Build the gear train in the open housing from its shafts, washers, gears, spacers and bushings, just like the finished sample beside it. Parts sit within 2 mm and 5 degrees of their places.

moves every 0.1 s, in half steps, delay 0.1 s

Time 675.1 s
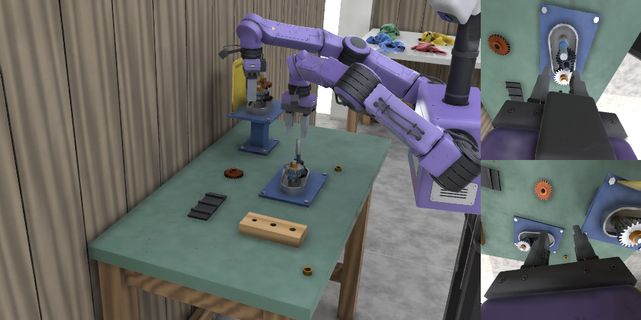C525 R512645672502600500495500600042e592607684 L547662642500600499591500458037e573599565

R469608466500530500500 L479488357496488501500
R471608467500530500500 L487508354496488501500e499478372
R473608470500528503500 L492520354494486499500e503488374
R474606472500526503500 L496532356494486499500e507498376
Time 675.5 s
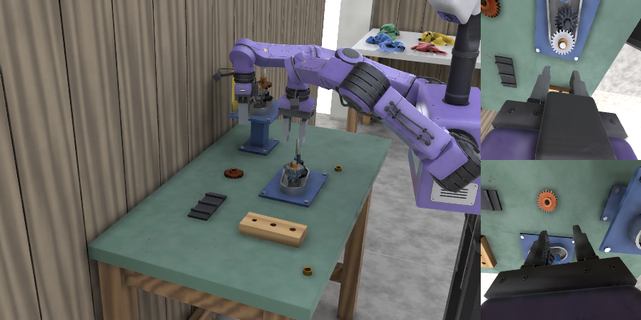C525 R507663666502600500513500599042e588616682 L543659620499600498594500465037e572593545

R476600473500524503500 L498538355493484501500e514502381
R477594475500522503500 L500544358493484501500e518508385
R478586476501520502500 L500548358494484502500e523514386
R481578480501518502500 L502552359494482499500e526522389
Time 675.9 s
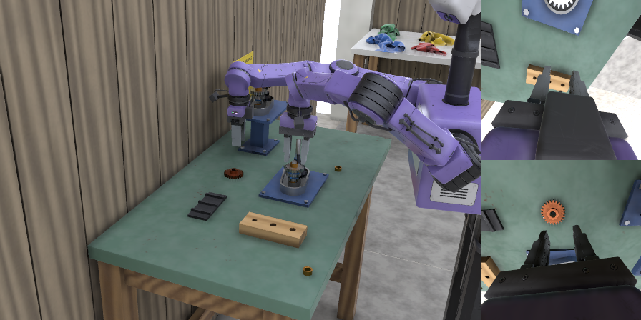C525 R503679662501600499526500596042e585625679 L543665596498600495596500473037e574593525

R485568481501516502500 L503552361494482499500e531528392
R487556487500512503500 L503554361494482499500e535536394
R491542489500508503500 L503556361493484501500e540540398
R495526494 L504558363493484501500e544548399
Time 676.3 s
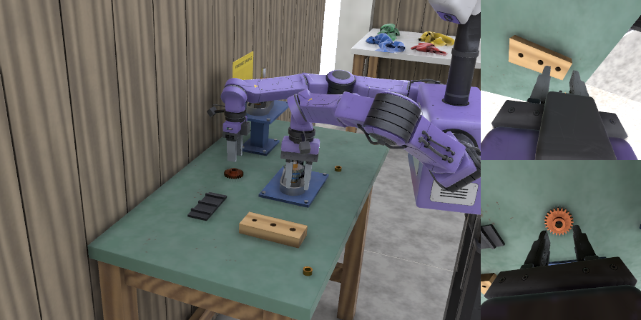C525 R500690659501600500535500594042e583632674 L543673574499600493598500482037e579597507

R497512497501502502500 L504558363493484501500e549556401
L505560364494484499500e554568402
L507560363496486501500
R500500500 L510562363496488501500
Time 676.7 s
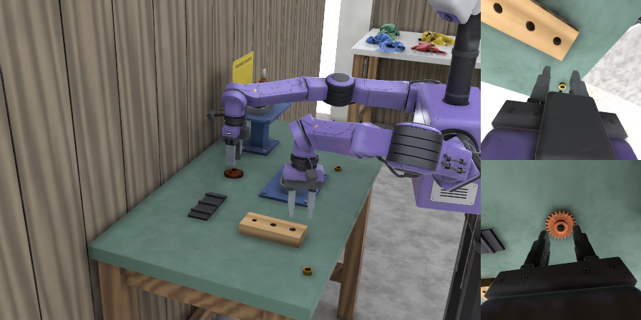C525 R500693658500600500536500593042e582634673 L543683551499600490600500491037e587606490

L512560369496490501500
L516554386494492499500
L515544411
L511530444
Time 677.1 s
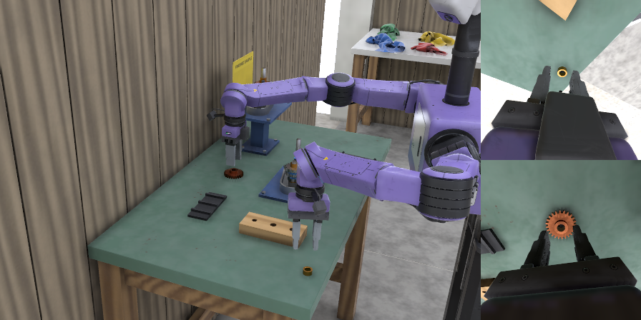C525 R500693658500600500536500593042e582634673 L545692531499599489600500497037e599621476

L506516472497498500500
hold
hold
hold
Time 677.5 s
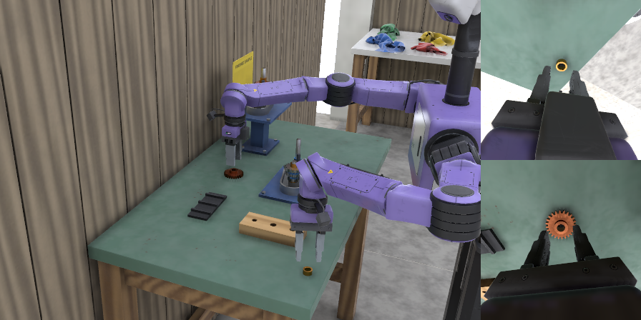C525 R500693658500600500536500593042e582634673 L546695526500599488600500498037e604630472

hold
R502508499
R502518499
R502532499
R500540500
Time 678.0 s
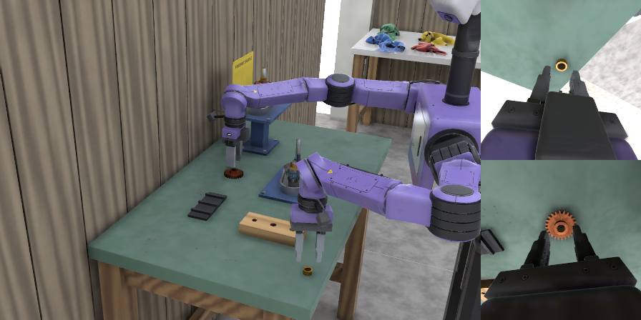C525 R500694658500600500536500593042e582635673 L546695526500599487600500498037e604630472

R500540500
R500536500
hold
hold
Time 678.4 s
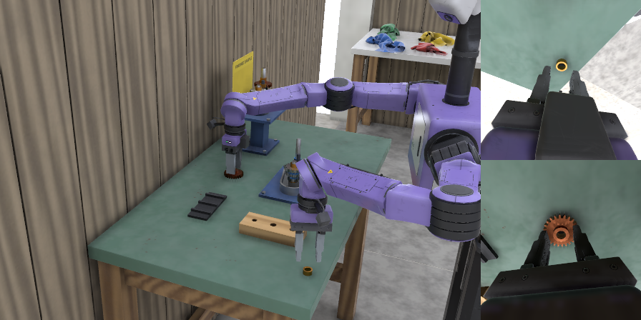C525 R500701658500600500536500593042e582638673 L546695526500599487600500498037e604630472

R500502500
hold
hold
R500500500500500500482
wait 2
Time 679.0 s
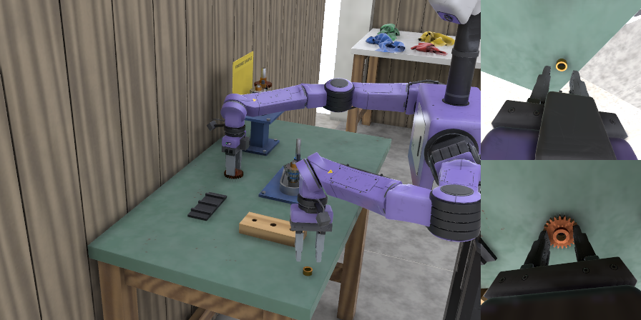C525 R500701658500600500536500593042e582638673 L546695526500599487600500498037e604630472

hold
hold
R501500502500500500495
hold
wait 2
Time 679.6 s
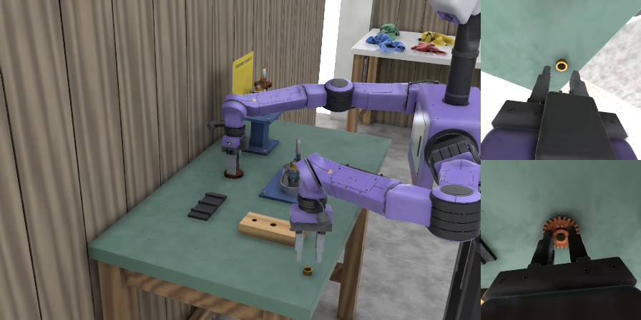C525 R500701658500600500536500593028e582638673 L546695526500599487600500498037e604630472

R500500500
R500498500
R500484500
R503468500
R512442498500498500500
R527422496500496500500
R546404493499494498500
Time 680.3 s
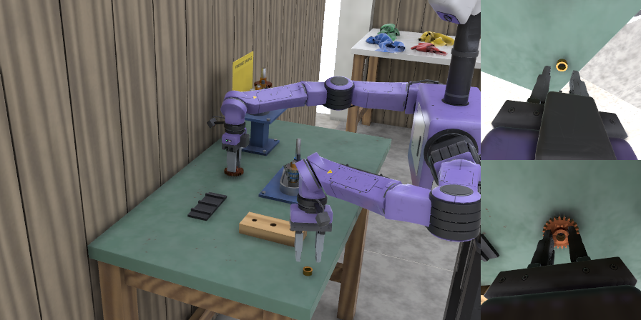C525 R500698658500600500536500593028e582636674 L546695526500599487600500498037e604630472

R565396491499492498500
R579390490499490498500
R592392487499488498500
R604396485499486498500
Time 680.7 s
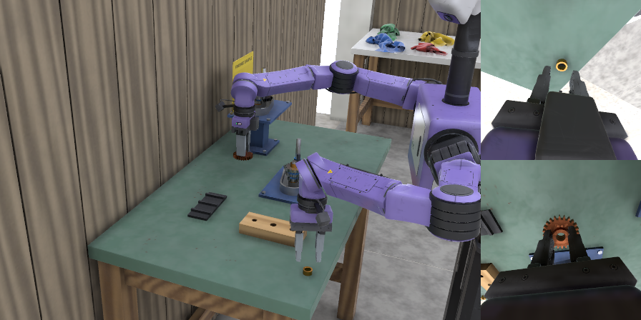C525 R508682657500600500532500595028e587626687 L546695526500599487600500498037e604630472

R613402483497486497500
R621414481499486496500
R626428480500486497500
R623452480500486497500
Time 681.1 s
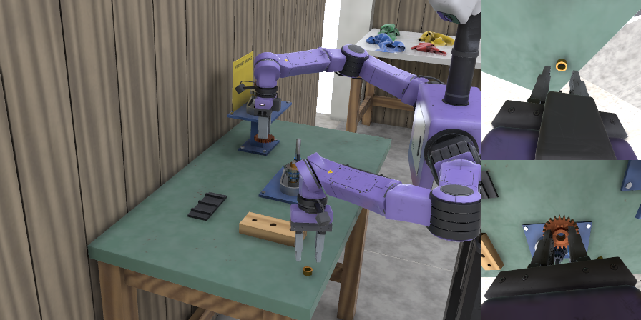C525 R526666654500600499525501597028e596616700 L546695526500599487600500498037e604630472

R611472482500488500500e549494553
R590494486500490500500
R566510490
R542514494500496500500
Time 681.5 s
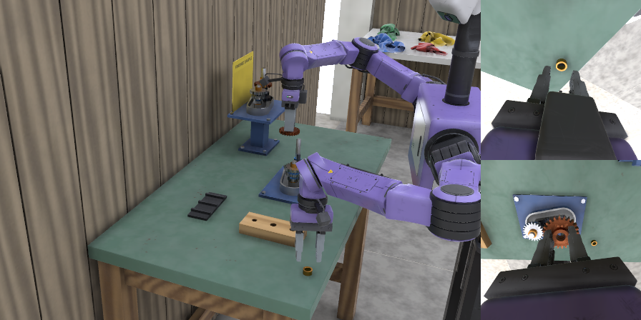C525 R544660651500600500518500598028e605613709 L546695526500599488600500498037e604630472

R525512495
R513506497
hold
hold
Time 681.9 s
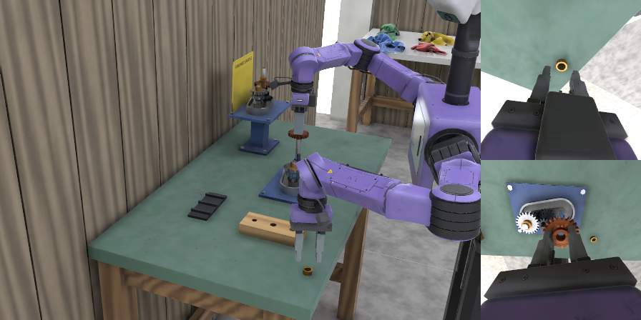C525 R550662651500600500516500599028e607615712 L546695526500599487600500498037e604630472

R500498500
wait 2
R500506500501498502500 L502508499
R500514500 L503518497
R500524500 L502530496
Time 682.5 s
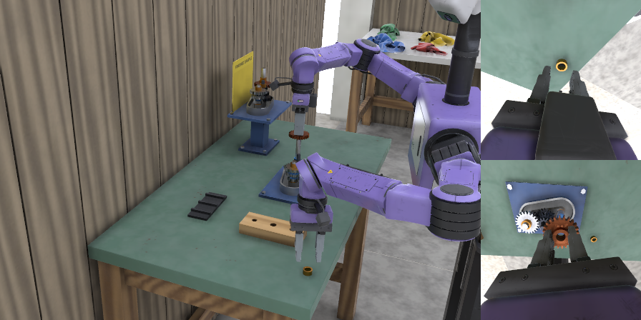C525 R550663650500600500516500599028e607615712 L546695526500599487600500498037e604630472

R500530500 L502538496
R501542502 L501540494
R501554502 L502536496
R500560503 L500522497
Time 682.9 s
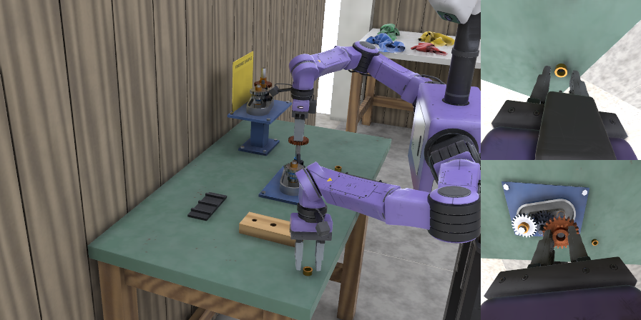C525 R550668651499600500515500599028e607617712 L547701525500599487600500498037e604631472

R500558503
R501546502
R501536502 L500500500
R502526499
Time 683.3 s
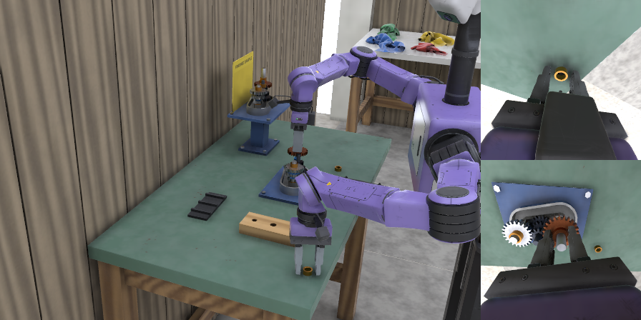C525 R550678651500600500515500599027e606621713 L547703525500599487600500498037e603631472

R500520497
R500512497
hold
hold
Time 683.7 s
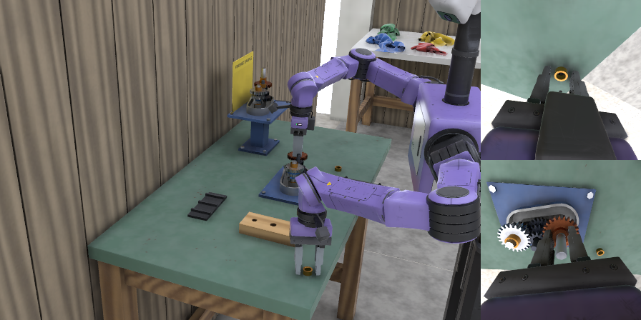C525 R550681651499600500515500599027e606623713 L547703525500599487600500498037e603631472

hold
R502500499500500500510 L500500500500500500482
hold
hold
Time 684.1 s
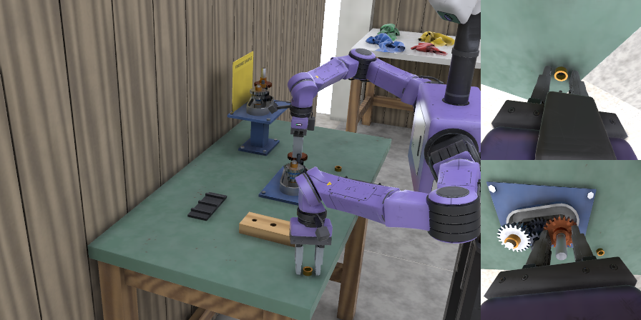C525 R550681651499600500515500599037e606623713 L547703525500599487600500498022e603631472

R500500500
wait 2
R500484500 L501484502
R500466500 L501466507
R500440500 L498442523
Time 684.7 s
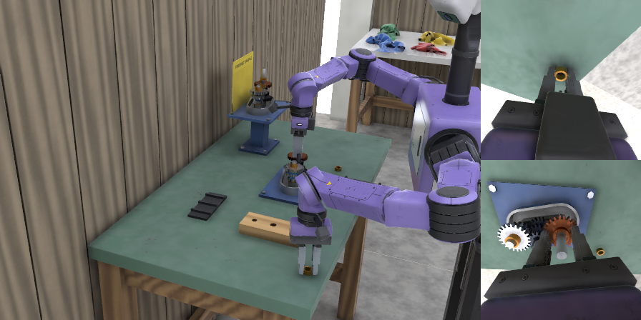C525 R550680650500600500515500599037e606623713 L547702525500599487600500498022e603631472

R503422500 L495426545e471442521
R510418500499500498500 L491418574e450408540
R522424498499498496500 L490420601500498500500e435390563
R537446504498498491500 L492428620e429382584
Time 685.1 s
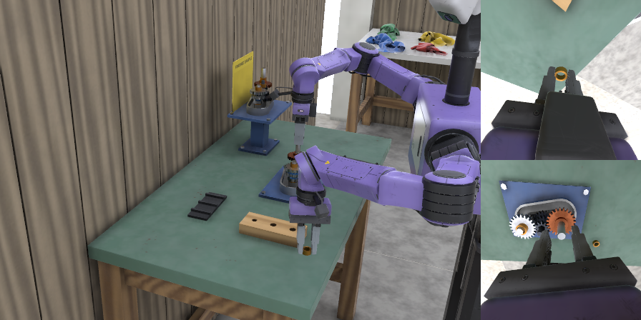C525 R551668650500600500515500599037e607618713 L546691532499599487600500498022e600623475

R552470510498498488500 L496436632e429394596
R565502522499500486500 L500446639e434408603
R573528533497500484500 L502452642e438424607
R581556545496502483500 L504460644e443436614
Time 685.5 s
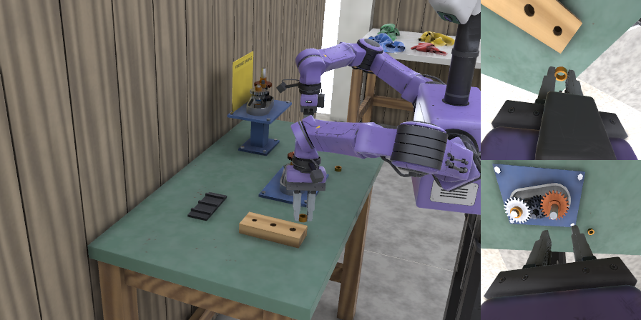C525 R559664652506600499514500599037e610615715 L545680553499599486600500499022e588605489

R583576554496502480500 L504462644e450446616
R584590558498504481500 L506468644
R582596560498504481500 L508470646503502500500
R576596559497506484500 L508474646
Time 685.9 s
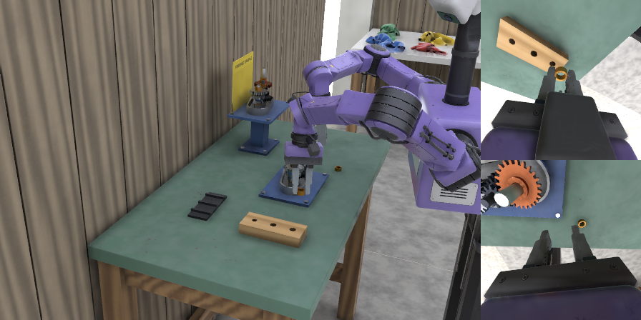C525 R572676661516599497516500599037e619621723 L545674576500599487600500499022e579595509

R570592554497504487500 L508476646e472484624
R561580546498504491500 L508478646e476494623
R549564535 L508482646503500500500
R530540522500502497500 L509488645
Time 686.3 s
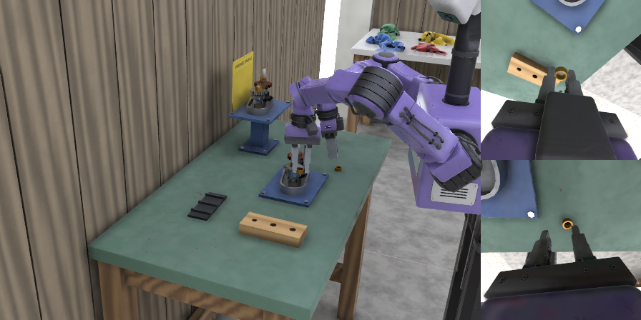C525 R584691669523597495518501598037e631629729 L547670600500599487600500498022e575591529

R516520510 L511494646
L511502643e498526628
L510508636
L510514610
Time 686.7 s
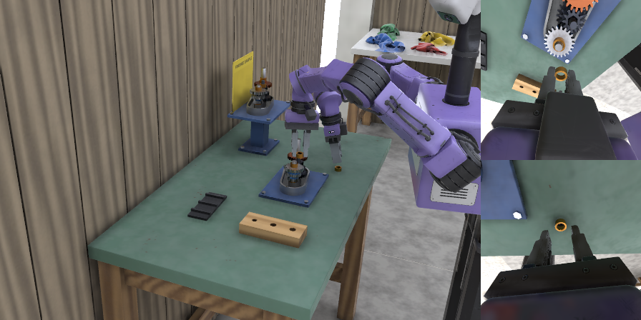C525 R587695671523597495519500598037e635631731 L549669624500599487600500498022e574592551

L507516582
L506514552
L501510530500500500500
hold
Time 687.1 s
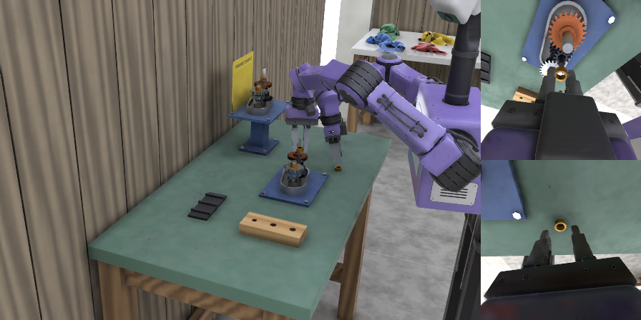C525 R587695672523597495519500598037e635631731 L550672637500599488600500498022e575597566

hold
hold
L500500500
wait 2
R500508500 L500508500
R503518500 L500514500501500502500
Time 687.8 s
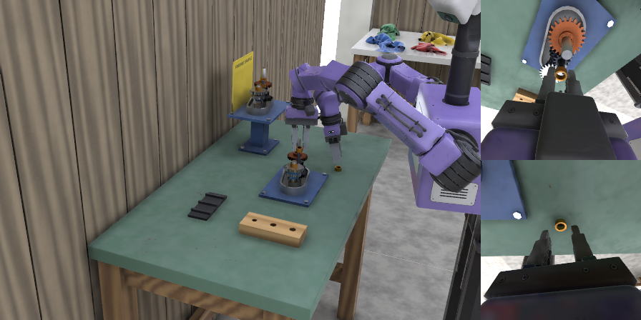C525 R587695671523597495519500598037e635631731 L550672639500599487600500498022e575598568

R506530501 L499522498
R509536498500502500500 L499526498
R509536498 L499530498
R509532498 L500532500
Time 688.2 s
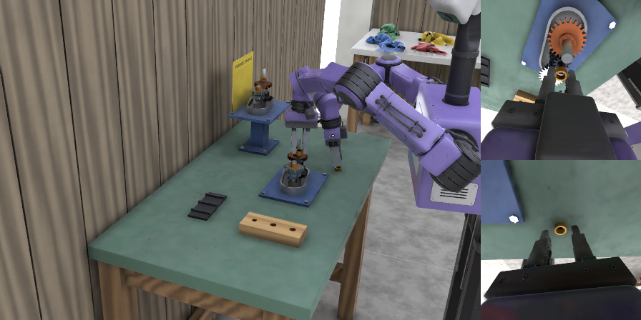C525 R587699672523597495519500598037e635632731 L550675638499599488600501498022e574599568

R506522498 L500528500
L500524500
hold
hold
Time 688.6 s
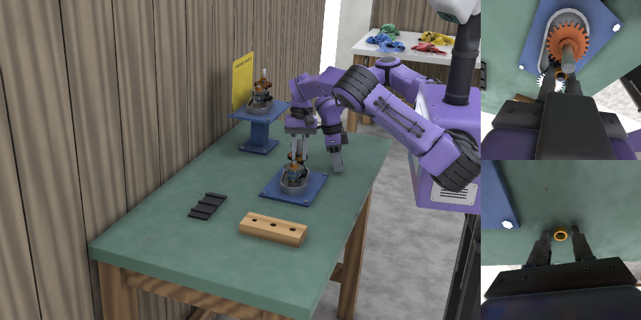C525 R588703671523597495520500598037e635634731 L550680639499599488600501498022e574601568

hold
R500500500500500500482 L500502500500500500510
hold
hold
